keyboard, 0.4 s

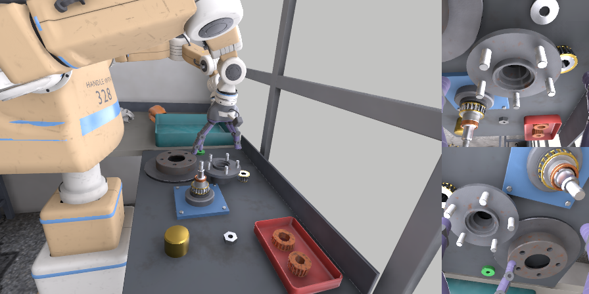R 9 264 635, -8 98 15, -89 0 -45, 126, tips 0 -73 147, 0 74 147. L 21 317 774, 10 92 -38, 97 0 24, 126, tips 0 75 146, 0 -74 147. Base. Camera 427, 3 38 92, 100 -8 0

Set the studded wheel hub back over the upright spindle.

R> d25 f32 w31 i8 e9 j3
